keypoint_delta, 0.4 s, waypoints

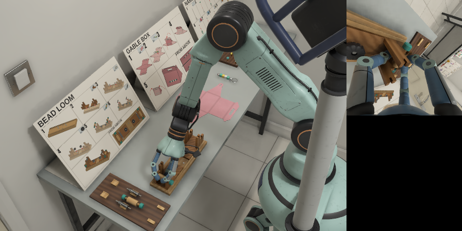R -42 1008 713, -32 80 -51, -40 -60 -69, 25, tips 0 -37 148, 10 6 147, -10 6 146. Base. Camera 1070, 0 71 71, 100 0 0

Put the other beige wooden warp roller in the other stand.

R501498502501502502497496496t500499499i500500499m500499499 B500500500
